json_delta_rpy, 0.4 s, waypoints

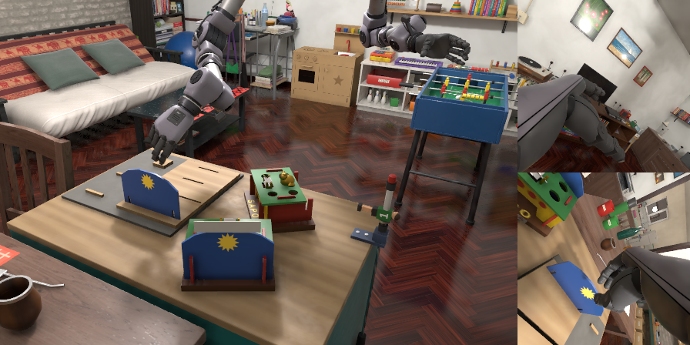R 365 -649 969, -31 -37 -88, 77 -64 0, 17, tips 15 31 124, 22 63 125, 5 63 125, -11 40 66, -27 38 60. L 431 186 1213, 83 -52 -18, -55 -81 -21, 96, tips 15 12 123, 26 -105 124, 5 -106 125, -16 -106 122, -40 -102 103. Base. Camera 1382 -787 1443, -82 33 -46, 37 93 2

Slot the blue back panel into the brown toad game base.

{"right": {"position": {"x": -10.5, "y": -40.7, "z": -17.3}, "rotation": {"roll": -0.1, "pitch": -0.2, "yaw": -8.9}, "thumb": {"thumb_x": -0.1, "thumb_y": -0.3, "thumb_z": 0.3}, "index": {"index_x": 0.3, "index_y": 0.4, "index_z": 0.1}, "middle": {"middle_x": 0.0, "middle_y": -0.6, "middle_z": -0.2}, "ring": {"ring_x": 0.0, "ring_y": 0.0, "ring_z": 0.4}, "little": {"little_x": -0.1, "little_y": -0.8, "little_z": -0.4}}, "left": {"position": {"x": 0.0, "y": -0.1, "z": 0.0}, "thumb": {"thumb_x": 0.0, "thumb_y": -0.1, "thumb_z": 0.0}}, "base": {"forward": -0.3, "left": 0.0, "turn_left": 0.0}}
